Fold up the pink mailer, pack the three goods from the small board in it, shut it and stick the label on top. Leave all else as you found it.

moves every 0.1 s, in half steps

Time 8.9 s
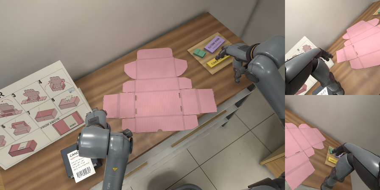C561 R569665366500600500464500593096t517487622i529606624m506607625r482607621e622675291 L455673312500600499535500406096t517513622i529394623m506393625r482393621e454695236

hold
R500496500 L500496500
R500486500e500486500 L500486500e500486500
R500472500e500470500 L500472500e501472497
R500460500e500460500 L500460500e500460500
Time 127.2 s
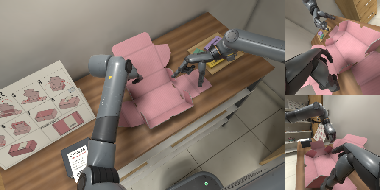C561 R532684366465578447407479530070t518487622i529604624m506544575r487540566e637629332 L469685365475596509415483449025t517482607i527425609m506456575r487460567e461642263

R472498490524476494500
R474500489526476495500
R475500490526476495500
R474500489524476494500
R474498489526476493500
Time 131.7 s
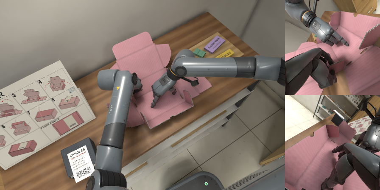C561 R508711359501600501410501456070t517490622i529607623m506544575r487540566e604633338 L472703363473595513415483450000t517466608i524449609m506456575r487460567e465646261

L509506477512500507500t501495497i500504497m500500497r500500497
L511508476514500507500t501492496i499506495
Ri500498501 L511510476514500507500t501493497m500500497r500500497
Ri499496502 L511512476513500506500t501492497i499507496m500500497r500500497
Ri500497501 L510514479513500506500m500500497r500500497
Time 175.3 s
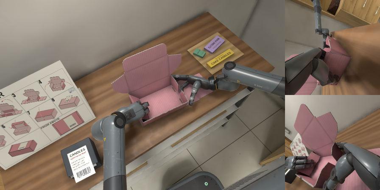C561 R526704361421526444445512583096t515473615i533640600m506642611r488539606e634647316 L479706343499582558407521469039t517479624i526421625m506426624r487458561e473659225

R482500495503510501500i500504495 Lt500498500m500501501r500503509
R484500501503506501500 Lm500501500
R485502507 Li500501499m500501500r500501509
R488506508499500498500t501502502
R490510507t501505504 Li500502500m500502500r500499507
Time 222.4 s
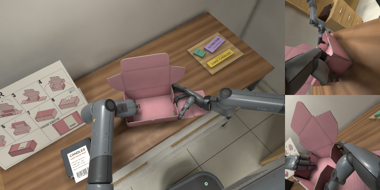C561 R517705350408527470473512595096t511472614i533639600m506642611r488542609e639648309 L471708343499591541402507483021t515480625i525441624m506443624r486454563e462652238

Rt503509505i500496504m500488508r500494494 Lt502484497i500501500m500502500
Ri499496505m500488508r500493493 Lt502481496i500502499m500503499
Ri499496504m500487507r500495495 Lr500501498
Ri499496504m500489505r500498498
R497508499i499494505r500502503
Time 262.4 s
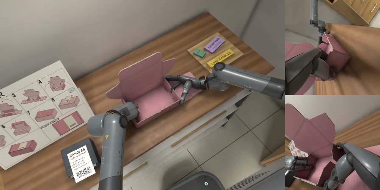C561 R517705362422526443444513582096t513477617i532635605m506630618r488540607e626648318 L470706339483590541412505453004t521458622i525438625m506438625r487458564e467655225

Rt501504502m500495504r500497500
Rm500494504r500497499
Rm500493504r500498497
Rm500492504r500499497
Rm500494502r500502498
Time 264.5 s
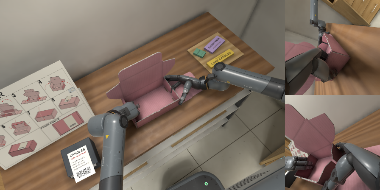C561 R517705362422526443444513582096t514480619i532635605m506630619r488540606e626648318 L470707339484590540412505453012t520461622i525434625m506433625r487457563e467655225

Rt502514505r500498500 Lt501495497
Rt502514505m500498500 Lt501496497r500501502
Rm500496501
Rm500494503
Rm500492504
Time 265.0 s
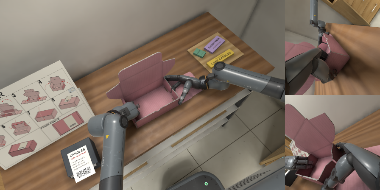C561 R517705362423526442443513581096t515484620i532635605m506630618r488539606e625648319 L470707339484590541412505453011t521461620i525434625m506433625r487457562e467655225

Rm500491505r500499498
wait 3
Rt499493497i500505495m500511493r500502502
Rt499489494m500512492r500503503
Rt499487493m500512492r500504504
Rm500507495r500504504
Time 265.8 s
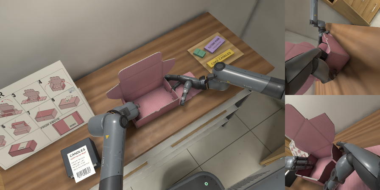C561 R517705362422526443444513582096t514472614i533639601m506642610r488539607e626648318 L470707339484590541412505453012t521461620i525434625m506433625r487457562e467655225

Rt500498499m500503498
Rt500502501m500501500r500503502
Rr500502500
Rt500502501m500499501r500502498
Rr500501498
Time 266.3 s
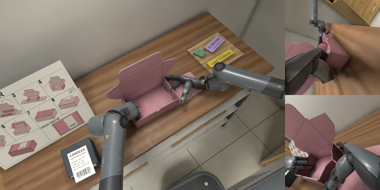C561 R517705362422526443444514582096t514473615i533639601m506643610r488540605e626648318 L470707339484590541412505453011t521461620i525434625m506433625r487456562e467655225

Rr500501498
Rr500500501
Rr500500502
Rr500499502 L496532493t496510503i500504499m500504499r500503505
R496504500r500499502 L498522494i499506499m500507499
R496500500r500500503 L501510494493500497500t497509503i499505500
R496498500r500501502 L503502498i500504500m500505500
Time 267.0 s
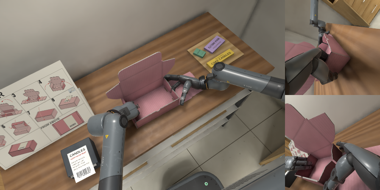C561 R516705362422526442444514582096t514473615i533639601m506643610r488538608e626648319 L470706339484591539412505453016t517471623i525438625m506438625r487459565e467655225

R500494500r500502500e504492507 L507498500t500498500i500500499m500501499r500501502
R513492506r500503499e510490508 L508498502t501488497i500504498m500506497r500500499
R527490516r500502498 L509500503t502478493i499509497m500510495r500500497
R535486520m500501500r500500499 L507504503t503473489i499513496m500513494
R540480524r500499499 L501508502t502483494i499508498m500509496r500500497
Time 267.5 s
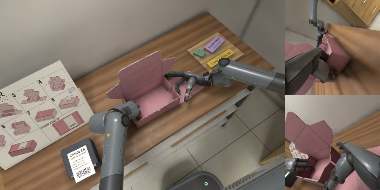C561 R522701366422526442444515582096t514473615i533639601m506644610r488541606e630646320 L472706339485591538412505453004t517463622i524442623m506442623r487460563e467656225

R543470529 L500512500t502485495m500508497r500500497
R543466529r500499500 L500514500t502482493i499508497m500509496
R526478521 Lt503479491i499510496m500511495r500500497
Lt503477490i499511496m500512495
L498514501r500499497
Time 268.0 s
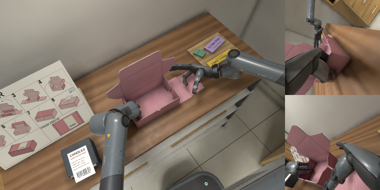C561 R529696371422526442444515582096t514473615i533640601m506644610r488539606e635642321 L472706339485591539412505453004t517463622i524443623m506443623r487460559e467656225

R498502501
Rt503514507i499489510m500475513r500495487 Lt504477490m500512494
R499502503i496468523m500425507r499500462 Lr500499499
Rm500406471r499501466
Rm500432454
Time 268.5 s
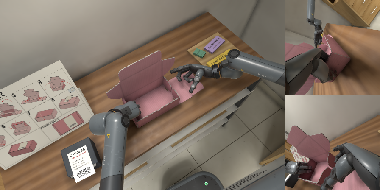C561 R529695370422525442444514582079t517486622i530611621m506554603r487538570e635642321 L472706339485591539412505453003t517463622i524443623m506443623r487458557e467656225

Ri499492504
Rr500502497
Rm500499494
Rm500500496
hold
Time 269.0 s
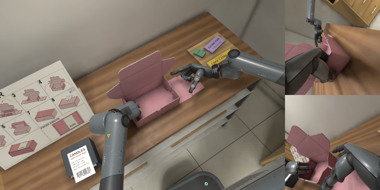C561 R529696370422525442444514582071t517487622i529606624m506543575r487541566e635642321 L472706339485591539412505453003t517463622i524443623m506443623r487458557e467656225

R499502503502498499500t500502501i500497501
R502502506511490498500t500508502i499492502
R507502510522480498500t500511501i499487501
R508500512527476497500t500510501i499487499
R506500513527476497500t500510497i499490495
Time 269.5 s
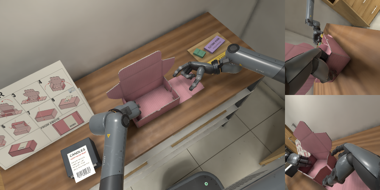C561 R531696372432537437433502574051t517499624i528590624m506544575r487541566e632642323 L472706339485591539412505453003t517463622i524443623m506443623r487458557e467656225

R505500511527476497500t500511492i499490489
R505500511527476497500t500513486i499488486
R507500510527476497500t500511490i499494495
R508500512528476496500t500509498i499493499m500500498r500500499
R507500510527476497500t500500497i500499497m500501500r500499500
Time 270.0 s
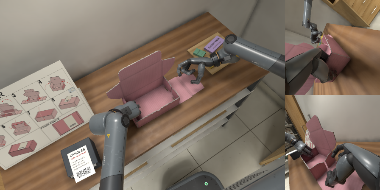C561 R534696374447555435418487555027t517517613i527576614m506544574r487541566e627640327 L472706339485591539412505453003t517463622i524443623m506443623r487458557e467656225

R507502510527476497500t500501500i500499499
R505500508527476497500t501508498i500493498m500500498r500500498e489484519
R505502508527476497500t500500497i500501498m500499500r500500501
R507500510527478497500t500503499i500497498m500499499r500501500
R508500509527478497500t500495498i501505499m500500502r500500502
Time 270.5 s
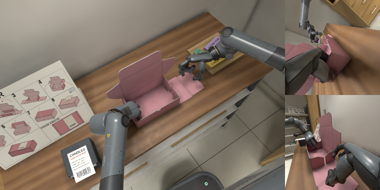C561 R537696376462572442408477531023t517519609i526574610m506543574r487540566e624637332 L472706339485591539412505453003t517463622i524443623m506443623r487458557e467656225

R508500509528476496500
R505502508528476496500i500503499
R505500508527476497500
R507500507526476495500
R508500509527476497500
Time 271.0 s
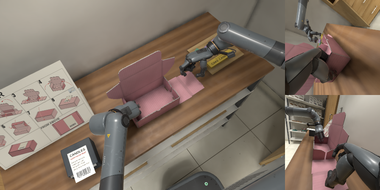C561 R539696379476587457403475502028t518516608i527577609m506544575r487540567e623634334 L472706339485591539412505453003t517463622i524443623m506443623r487458557e467656225

R507502507527476497500
R507502507527476497500
R507502507527478497500 Li499512495r500499500
R507502507527478497500
R507504507527476497500
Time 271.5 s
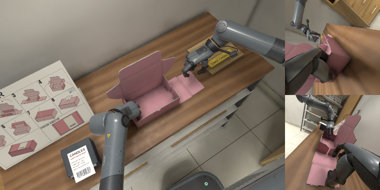C561 R542697381486596477405480475028t518516608i527577609m506544575r487540567e623632336 L472706339485591539412505453003t517463622i524443623m506443623r486457557e467656225

R507506507528476496500e509486506
R508512505527478497500
R508526505522480498500
R505540504515486497500
R500530504508492497500
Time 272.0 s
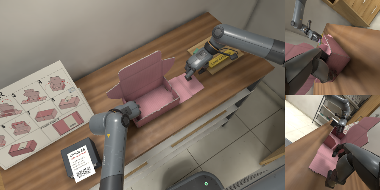C561 R545703382491599494411489455028t518516608i527577609m506544575r487540567e624631336 L472706339485591539412505453003t517463622i524443623m506443623r486457557e467656225

hold
R499502503
hold
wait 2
R497502502
R496502505
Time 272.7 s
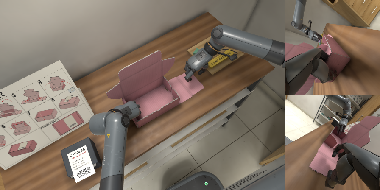C561 R544704382491599495412490455028t518516608i527577609m506544575r487540567e623632336 L472706339485591539412505453003t517463622i524443623m506443623r486457557e467656225

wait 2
R498502501 Lt505478490
hold
R502518506
R503546512500496500500
R500556512
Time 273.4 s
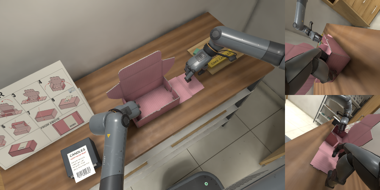C561 R545708383491599495412489454028t518516608i527577609m506544575r487540567e620633336 L472706339485591539412505453003t517463622i524443623m506443623r486457557e467656225

R497546507
R493528500
R490512495
R487508492t499500500
R485508491
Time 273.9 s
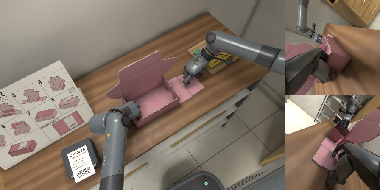C561 R543714383491600495412490453028t517516608i527577609m506544575r487540567e615635336 L472706339485591539412505453003t517463622i524443623m506443623r486457557e467656225

R486504493
R486498493
R487492494t500502500
R487486494t500503499
R485480495t500504498
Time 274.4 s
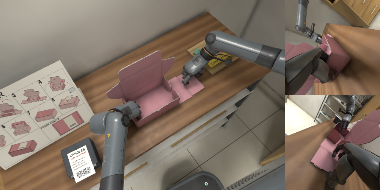C561 R542712383491600495412490453031t517513609i527577609m506544575r487540567e617635336 L472706340484591538412505453004t517463622i524443623m506443623r486457557e467656225

R484476494t500505498
R483474492
R481472489t501506497 Lm500510495
R475472487
R471474485t501506497e506490506
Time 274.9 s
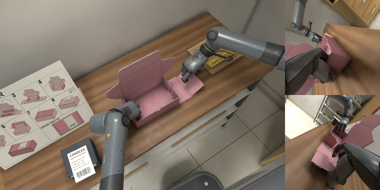C561 R541705382492600496412491453029t517515608i527577609m506544575r487540567e620633336 L472706339484591538412505453004t517464622i524444623m506444623r486457557e467655225

R466476481
R463482479
R477488486
R507492503
R527508516
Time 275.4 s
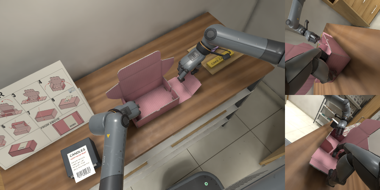C561 R537699379491600495413490453025t517519606i527577609m506544575r487540567e621631337 L471706339485591539412505453003t517464622i524444623m506444623r486457557e467656225

R529530519t500498501
R526550514t500497501 L503514501
R521556515t500497501 L503514501497502499500
R506546506t500498501
R480528491
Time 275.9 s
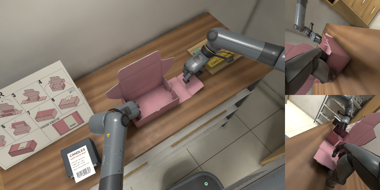C561 R542710383491599495413489453027t517516607i527577609m506544575r487540567e618634336 L472706339485591538412505453003t517464622i524444623m506444623r486457557e467656226

R472514487
hold
R496502500
R499502503 L503514501
hold
hold
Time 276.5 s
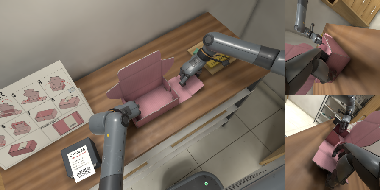C561 R539711381491599495412490453028t517516608i527577609m506544575r487540567e616635336 L472706339485591538412505453004t517464622i524444623m506444623r486457557e467655226

R488476496
R476450489
R466434484e521478510
R458428479
R447430473
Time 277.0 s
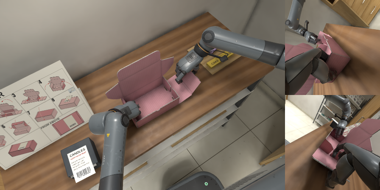C561 R532698377491599495412490453028t517516608i527577609m506544575r487540567e620631338 L472706339484591538412505453004t517464622i524444623m506444623r486457557e467656226

R439440468
R435454466
R438468466
R436478468
R445490471
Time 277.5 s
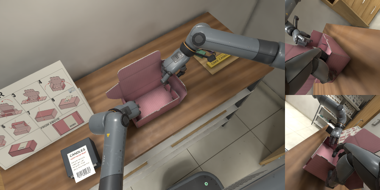C561 R516686367491599495412490453028t517516608i527577609m506544575r487540567e615630340 L472706339485591538412505453004t517464622i524444623m506444623r486457557e467656226

R487500494
R529508519
R550512532
R552514533
R552528533e524494496
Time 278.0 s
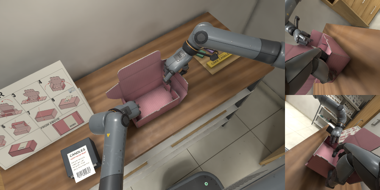C561 R521687371491599495412490453028t517516608i527577609m506544575r487540567e618630339 L472706340484591538412504453004t517464622i524444623m506444623r486457557e467656226

R552544533
R552550533
R551542531
R537498524
R524454515
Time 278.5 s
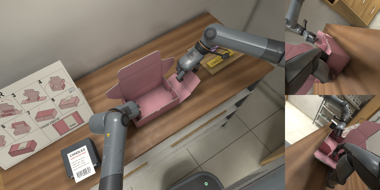C561 R535695378491599495412489453028t517516608i527577609m506544575r487540567e622630338 L472706340485591538412505453004t517464622i524444623m506444623r486457557e467655226

R530440514504502502500
R547448517506506506500
R566470521508510509500
R580492524510512512500
R586500526513514513500e575484461
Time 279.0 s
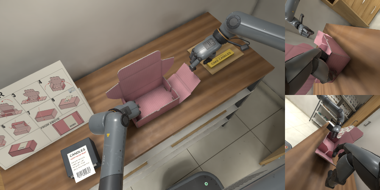C561 R549684383484599503410486458028t517516608i527577609m506544575r487540567e638625333 L472706339485591538412505453004t517464622i524444623m506444623r486457557e467656226

R580502524513514513500
R549502516507508507500
R516502506
R499502503
Lm500509496
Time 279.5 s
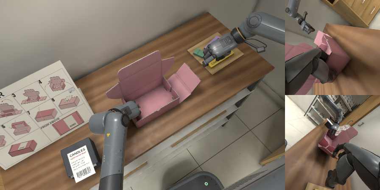C561 R560684387478597510409483463028t517516608i527577609m506544575r487540567e647623328 L472706340485591538412505454003t517464622i524444623m506444623r486457557e467656226

Ri500500501
Rt500498503i500503505m500500503
Rt500492511i501512513m500505521
Rt499481515i502523514m500527542
Rt500475510i502524508m500552543
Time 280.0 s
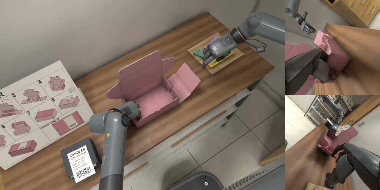C561 R560684387479597510408484463047t517507619i528591622m506549599r487540567e647623328 L472706340485591538412505453004t517464622i524444623m506444623r486457557e467656226

Rm500552526
Rm500537507
Rt500496499m500518500
hold
Rt500499500m500501500
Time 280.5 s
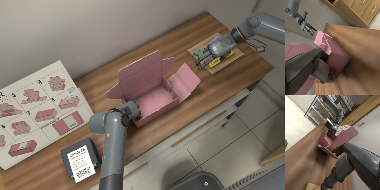C561 R560684387479597510408484463096t517487622i529606624m506606625r487540567e647623328 L472706340485591538412505453004t517464622i524444623m506444623r486457557e467656226

R495514503497502507500t500505502i499494502m500493500
R489536502494504516500t500511502i499489501m500489500
R486548500494502520500t500512502i499488501m500489500
R484548498494498520500t500511500i499490499m500489499
R482542495493496522500t500510500i499491500m500488500
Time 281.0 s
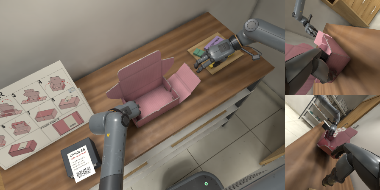C561 R557692386466594506411470465076t517500624i528592625m506593625r487540567e643631326 L472706340485591538412505453004t517464622i524444623m506444623r486457557e467656226

R476530492492496524500t500509500i499489500m500488500
R468518487491496527500t500511500i499490500m500490500
R463504483491496527500i500497500m500495500
R459496481492494524500t500502500i500497500m500497500
R455496479492494524500t500502500
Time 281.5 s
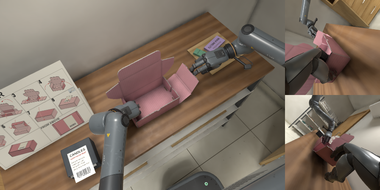C561 R548695381444582496423446465051t517513624i527581625m506580625r487540567e634639324 L472706340485591538412505453004t517464622i524444623m506444623r486457557e467656226

R451496479492494524500i500497500m500498500r500500499e468518499
R448496479492494524500t500511499i500494499m500494499r500500497
R449498480491490523500t501519497i499490499m500491498
R449502480491486520500t500499500i500501500m500502500r500500501
R448502482495484518500m500507501
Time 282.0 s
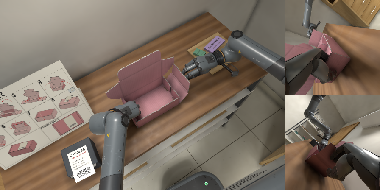C561 R534693375428567485441428464031t518525623i526573624m506573623r487540565e622645325 L472706340485591538412505453004t517464622i524444623m506444623r486457557e467655226

R448504479494484516500i501507500
R451504479493486512500i500505500m500502500
R454504480495486508500
R467504486498490504500
R485502495
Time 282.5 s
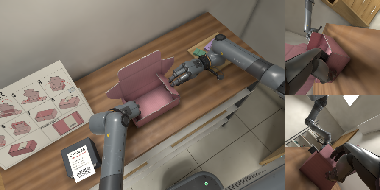C561 R522693368424558472454421461048t517515624i527579624m506579624r487540567e607645328 L472706340485591538412505453004t517464622i524444623m506444623r486457557e467655226

Lt504477491i499512495
hold
hold
R483504489503494498500
R469506477506490494500
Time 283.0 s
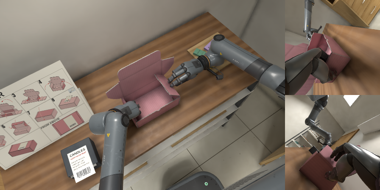C561 R521693367425559471454421459048t517515624i527580624m506579624r487540567e607645328 L472706340485591538412505453004t517464622i524444623m506444623r486457557e467655226

R470508479513494487500e515500497
R479508485521502481500i500500501
R489510490526508478500
R490510492527508480500i500498501
R491512494527508480500i500498500
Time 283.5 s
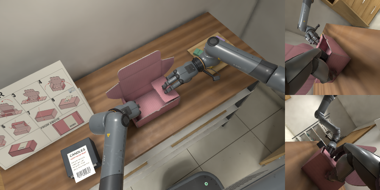C561 R516696363435575486442439446049t517514624i527581625m506579624r487540567e616645326 L472706339484591538412505453004t517464622i524444623m506444623r486457557e467656226

R490514495527510480500i500498500
R490516495526512481500i500498499
R491516497527512483500
R492516498527512483500i500498499
R492516498524512482500e522484507
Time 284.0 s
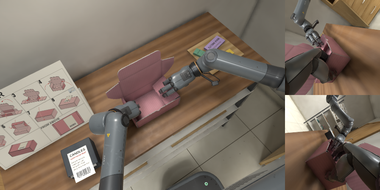C561 R514699362450586513427466441049t517514624i526579624m506579624r487540567e624644325 L472706339485591538412505453004t517464622i524444623m506444623r486457557e467656226

R494510499515506490500t500502499i500499500
hold
R499504503502500499500
hold
Rt500502500
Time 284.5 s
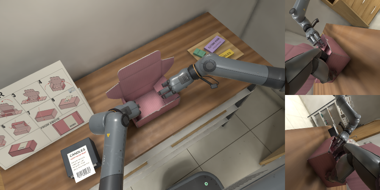C561 R514701362454587520424474441048t517514623i526578624m506579624r487540567e626642326 L472706339485591538412505453004t517464622i524444623m506444623r486457557e467656226

R499502503498500501500t500501500m500498500
R501502509496494512500i500501500m500496500
R503504515495490522500m500496500
R504508514500490522500m500496500
R504512507505494516500m500496500
